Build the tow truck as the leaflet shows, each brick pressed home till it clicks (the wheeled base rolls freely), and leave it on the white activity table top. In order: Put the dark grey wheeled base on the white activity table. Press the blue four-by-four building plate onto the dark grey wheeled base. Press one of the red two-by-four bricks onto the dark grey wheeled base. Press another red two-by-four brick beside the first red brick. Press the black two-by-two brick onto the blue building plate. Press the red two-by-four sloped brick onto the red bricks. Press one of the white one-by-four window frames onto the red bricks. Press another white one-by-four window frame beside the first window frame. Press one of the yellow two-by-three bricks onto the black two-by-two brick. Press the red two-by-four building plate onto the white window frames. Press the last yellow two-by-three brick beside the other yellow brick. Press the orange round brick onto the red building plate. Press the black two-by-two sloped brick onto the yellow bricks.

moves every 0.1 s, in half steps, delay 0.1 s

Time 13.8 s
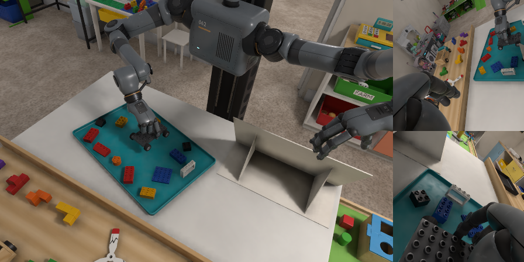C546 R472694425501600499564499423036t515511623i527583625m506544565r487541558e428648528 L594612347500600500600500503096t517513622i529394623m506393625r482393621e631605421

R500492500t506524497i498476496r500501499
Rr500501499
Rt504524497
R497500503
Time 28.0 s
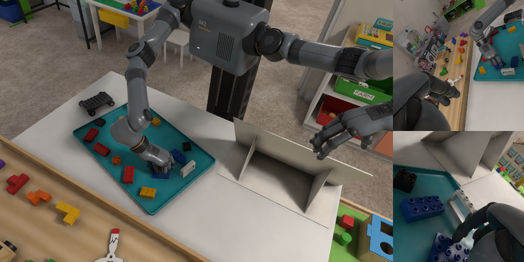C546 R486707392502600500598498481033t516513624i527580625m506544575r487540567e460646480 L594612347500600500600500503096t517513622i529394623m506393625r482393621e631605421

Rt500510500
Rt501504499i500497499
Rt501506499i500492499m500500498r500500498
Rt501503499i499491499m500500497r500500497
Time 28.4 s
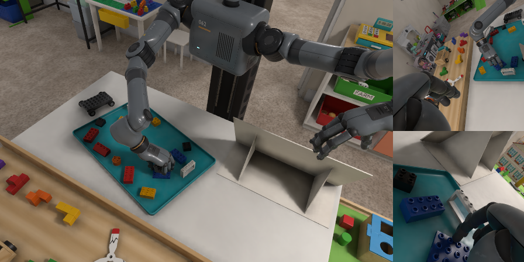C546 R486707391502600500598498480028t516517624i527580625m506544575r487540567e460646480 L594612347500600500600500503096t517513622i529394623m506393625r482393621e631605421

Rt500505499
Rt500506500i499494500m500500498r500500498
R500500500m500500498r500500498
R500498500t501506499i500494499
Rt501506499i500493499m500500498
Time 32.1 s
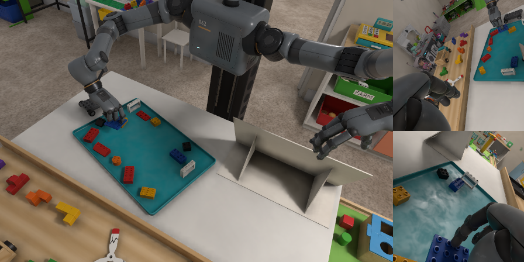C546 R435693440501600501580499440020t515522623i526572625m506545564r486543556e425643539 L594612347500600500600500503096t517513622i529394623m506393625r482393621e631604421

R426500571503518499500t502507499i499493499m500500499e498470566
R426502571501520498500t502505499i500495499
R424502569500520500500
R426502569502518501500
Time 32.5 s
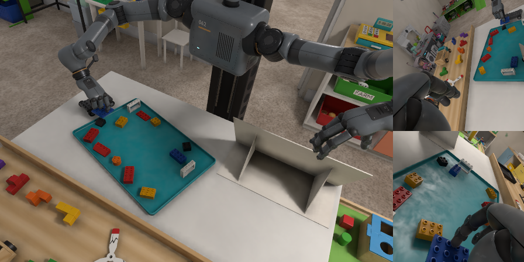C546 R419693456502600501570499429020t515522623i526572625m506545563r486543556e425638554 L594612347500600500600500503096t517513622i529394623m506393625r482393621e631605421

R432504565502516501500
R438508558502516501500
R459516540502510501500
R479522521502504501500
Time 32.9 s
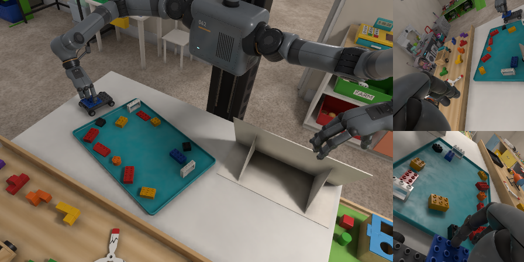C546 R404694470502600501560500420020t516522623i526572625m506545563r486543556e427633564 L594612347500600500600500503096t517513622i529394623m506393625r482393621e631605421

R494516506500502500500
hold
hold
hold
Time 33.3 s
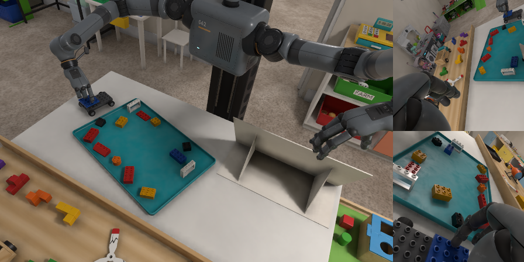C546 R401697473502600501558500419020t516522623i526572625m506545563r486543556e427634565 L594612347500600500600500503096t517513622i529394623m506393625r482393621e631605421

R501504498503502499500
R499510496503504499500
R501510496
R501506498
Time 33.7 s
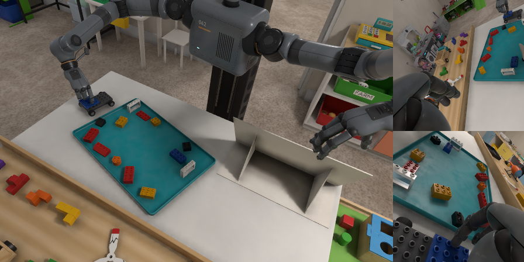C546 R401698472503600502557501418020t516522623i526572625m506545563r486543556e427634564 L594612347500600500600500503096t517513622i529394623m506393625r482393621e631605421

R500504500
R499504502
R499504502
R497502501
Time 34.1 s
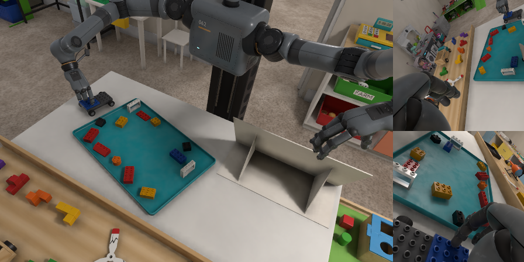C546 R401699472502600502557501418020t516522623i526572625m506545563r486543556e427635564 L594612347500600500600500503096t517513622i529394623m506393625r482393621e631605421

hold
R499502502
R499504502
R500506500t502506499i500494498m500500501
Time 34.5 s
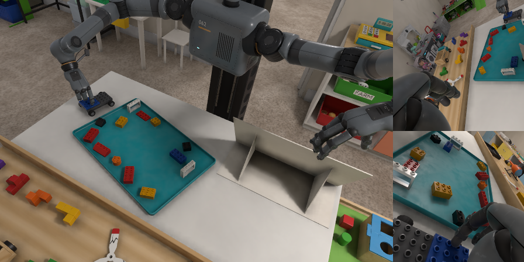C546 R401699472503600502557500418020t516522623i526572625m506545563r486543556e427635564 L594612347500600500600500503096t517513622i529394623m506393625r482393621e631605421

R500510500t502508499i500492498
R500514500501500498500t502510498i499490498
R499518502t502512498i499488498
R499522502t502515497i499486497
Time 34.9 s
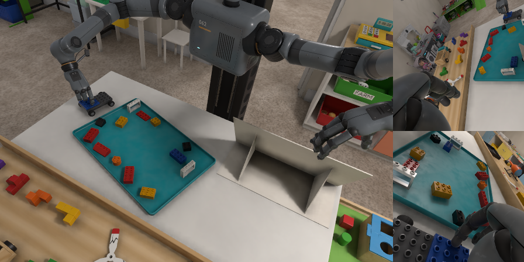C546 R401699472503600502557500418020t516522623i526572624m506545564r486543556e427636563 L595612347500600500600500503096t517513622i529394623m506393625r482393621e631605421

R501526503t503516496i499484496e501504498
R501532503e501504498
R501536503504500501500
R501538503507500504500t503517497
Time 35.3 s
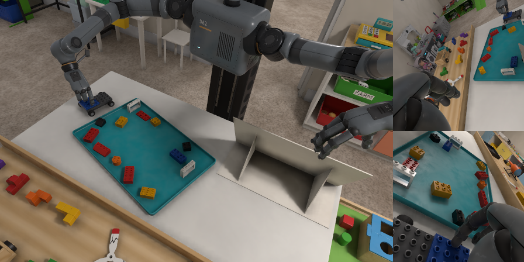C546 R401700472502600502556500417020t515521623i526571624m506545564r486543556e427635563 L595612347500600500600500503096t517513622i529394623m506393625r482393621e631604421

R501538503511500505500
R501538504512498508500
R501538504514498510500
R500538506514500509500
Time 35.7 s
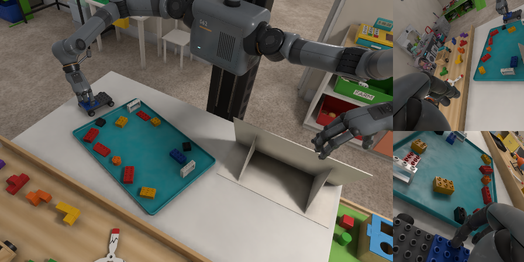C546 R402700471496600508556509418021t515520623i526570623m506545564r486543556e427634562 L595612347500600500600500503096t517513622i529394623m506393625r482393621e631604421

R495536509503500499500
R492536512491498489500
R492534512484498483500
R495536511483498480500
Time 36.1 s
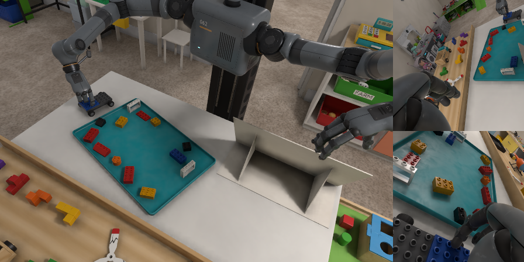C546 R401700471499600504556504417021t515520623i526570624m506545564r486543556e427635562 L596612347500600500600500503096t517513622i529394623m506393625r482393621e631605421

R495534509486498483500
hold
R504536501504500499500
R506536500514500509500
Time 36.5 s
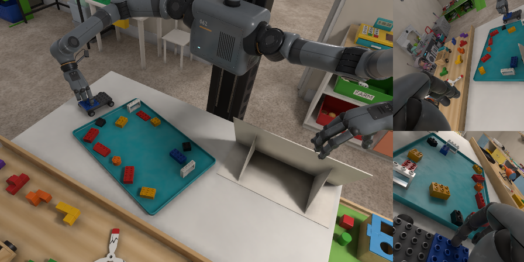C546 R400700472505600498556495417019t515523622i526573625m506545564r486543556e428637564 L595612347500600500600500503096t517513622i529394623m506393625r482393621e631604421

R504534501515498511500
R501532503510498507500
R498534506503498499500
R495532509494498492500
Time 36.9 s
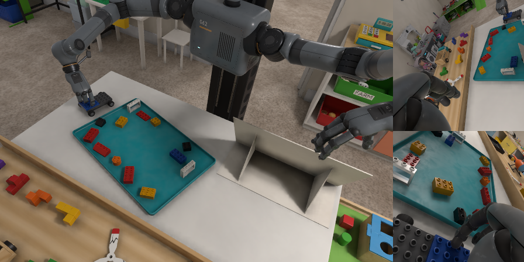C546 R401701471499600505556505417021t515519623i526569623m506545564r486543556e427635562 L595612347500600500600500503096t517513622i529394623m506393625r482393621e631605421

hold
R500534506499500496500
hold
hold
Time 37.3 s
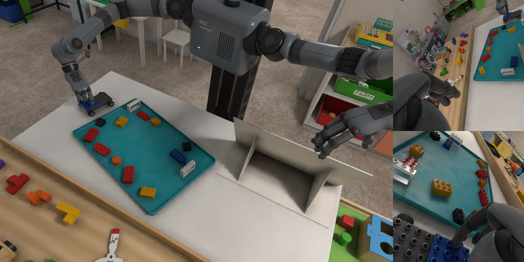C546 R401701472502600502556501417020t515521623i526571624m506545564r486543556e427636563 L595612347500600500600500503096t517513622i529394623m506393625r482393621e631604421

hold
R499526504
R499518502
R500508500
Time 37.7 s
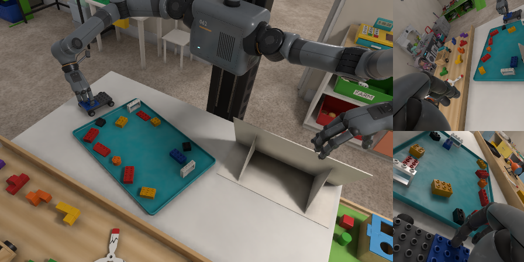C546 R401701472502600502556501417020t515521623i526571624m506545564r486543556e427636563 L595612347500600500600500503096t517513622i529394623m506393625r482393621e631605421

R500502500i499485496
R500500500t502510498i499491498m500500502r500499502
Rt502498500i500502500m500499507r500497506
Rt502490501i501510501m500499507r500499507
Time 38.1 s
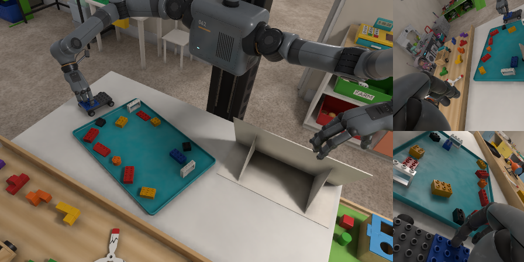C546 R401700472503600503556501417020t515522623i526572624m506545565r487542557e427635563 L594612347500600500600500503096t517513622i529394623m506393625r482393621e631605421

Rt502488501i501511501m500500506r500500507
Rt501487500i501512500m500500506r500500506
Rt500491500i500504500
Rt500498500r500499502
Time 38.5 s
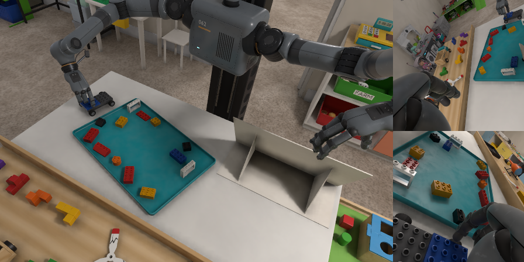C546 R401700472503600502556500417037t517510624i527583625m506544573r487541566e427636563 L594612347500600500600500503096t517513622i529394623m506393625r482393621e631605421

Rt500501500i500498500
Rt500503500
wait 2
R501486498e496484499
R502470494500502500500t500501500i500498500e497476503
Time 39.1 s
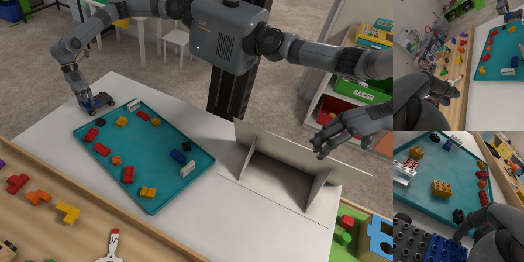C546 R401700472503600502556500417036t517510624i527582625m506544575r487540567e427636563 L594612347500600500600500503096t517513622i529394623m506393625r482393621e631605421

R505466483500514500500i500497500e499484504
R509472471500524500500t500507500i499491500m500500498r500500498
R509484463500530500500t500499500i500499500m500500499r500500499
R510494459497534501500t500507499i499494499m500500499r500500499
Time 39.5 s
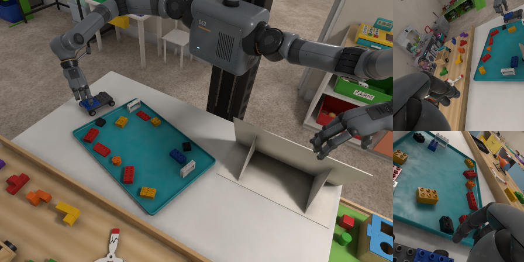C546 R402694467503600502546501411031t517513624i526577625m506544574r487540566e427632564 L594612347500600500600500503096t517513622i529394623m506393625r482393621e631604421

R513498458497536501500t500499500i501504500m500500501r500500501
R513500458497534501500t500499500
R514500456497534501500
R514500456497534501500
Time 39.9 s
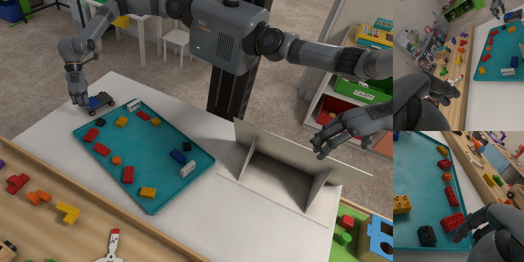C546 R405693457503600501520500402032t517513624i526579625m506544575r487540566e426631563 L594612347500600500600500503096t517513622i529394623m506393625r482393621e631604421

R511498457497534501500
R511498457497536501500
R513500458499536502500
R513500458499534502500
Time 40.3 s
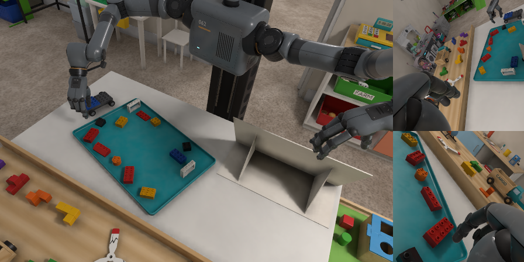C546 R407693448502600499494499400033t517512624i527580625m506544575r487540567e426634560 L594612347500600500600500503096t517513622i529394623m506393625r482393621e631604421

R514500456497534501500
R514500456497534501500
R512498460499534502500
R511500466499530502500
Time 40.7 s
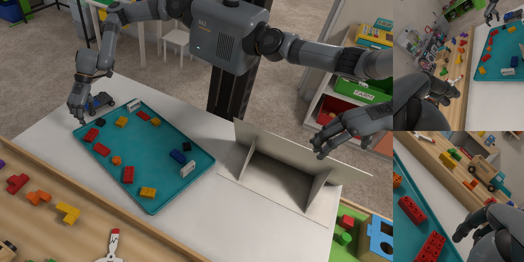C546 R410693438500600498468498405033t517512624i527580625m506544575r487540567e426640553 L594612347500600500600500503096t517513622i529394623m506393625r482393621e631604421

R508500473499522502500
R505500483500514500500
R500500492500508500500
R501500498
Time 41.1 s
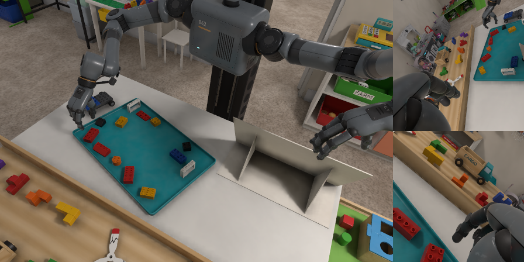C546 R412693433499600498454498411033t517512624i527580625m506544575r487540567e426645547 L594612347500600500600500503096t517513622i529394623m506393625r482393621e631604421

hold
hold
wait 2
R504518495500496500500
R507536490e502510492
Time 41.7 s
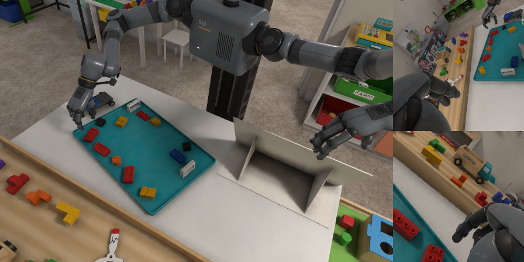C546 R412693433499600498454498411033t517512624i527580625m506544575r487540567e426645546 L594612347500600500600500503096t517513622i529394623m506393625r482393621e631604421

R505544491500496500500
R502542494
R503532499
R502522501
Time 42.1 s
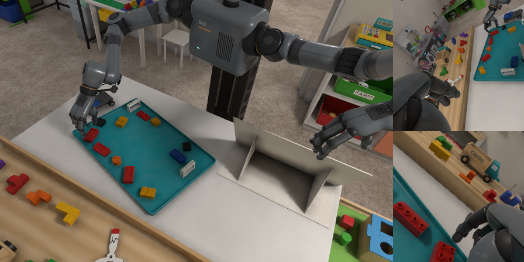C546 R412701431499600498456498410033t517512624i527580625m506544575r487540567e427648545 L594612347500600500600500503096t517513622i529394623m506393625r482393621e631605421

R500512500
hold
hold
Rt500503500i500497500
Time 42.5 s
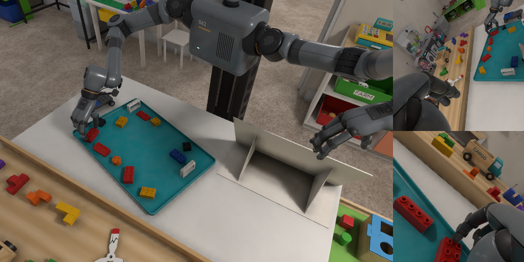C546 R413704431499600498456498410033t517512624i527580625m506544575r487540567e428650544 L594612347500600500600500503096t517513622i529394623m506393625r482393621e631605421

Rt500509500i499492500
Rt500505500i500494500
Rt500507499i499494499m500500499r500500499
Rm500500497r500500498
Rt501507499i500493499r500500497
